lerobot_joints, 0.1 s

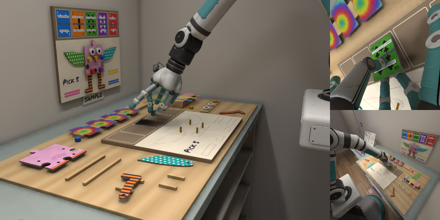R joints 1 21 119 35 18 146, 617 34 66, 42 17 -89, -91 1 -42, 2, tips 0 -6 146, 101 -33 139, 6 7 147, -7 9 148, -101 -33 138. Torso joints 642. Base. Camera 171 903 336, 40 -88 -27, -91 -42 0
{"j1.pos": 1.3, "j2.pos": 20.7, "j3.pos": 119.2, "j4.pos": 34.9, "j5.pos": 18.3, "j6.pos": 145.7, "grip.pos": 1, "thumb_x.pos": 0.0, "thumb_y.pos": -5.8, "thumb_z.pos": 146.5, "index_x.pos": 100.8, "index_y.pos": -32.6, "index_z.pos": 138.6, "middle_x.pos": 6.5, "middle_y.pos": 7.5, "middle_z.pos": 147.3, "ring_x.pos": -6.5, "ring_y.pos": 8.8, "ring_z.pos": 147.6, "little_x.pos": -100.9, "little_y.pos": -32.7, "little_z.pos": 138.1, "t1.pos": 642.4, "forward.pos": 0.0, "left.pos": 0.0, "turn_left.pos": 0.0}

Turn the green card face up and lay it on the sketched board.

{"j1.pos": 1.2, "j2.pos": 21.1, "j3.pos": 118.7, "j4.pos": 34.6, "j5.pos": 18.4, "j6.pos": 146.0, "grip.pos": 0, "thumb_x.pos": 0.0, "thumb_y.pos": -2.9, "thumb_z.pos": 144.4, "index_x.pos": 100.6, "index_y.pos": -32.5, "index_z.pos": 138.7, "middle_x.pos": 3.1, "middle_y.pos": 3.7, "middle_z.pos": 144.7, "ring_x.pos": -3.5, "ring_y.pos": 4.6, "ring_z.pos": 144.9, "little_x.pos": -100.5, "little_y.pos": -32.6, "little_z.pos": 138.8, "t1.pos": 642.3, "forward.pos": 0.1, "left.pos": -0.1, "turn_left.pos": 0.0}
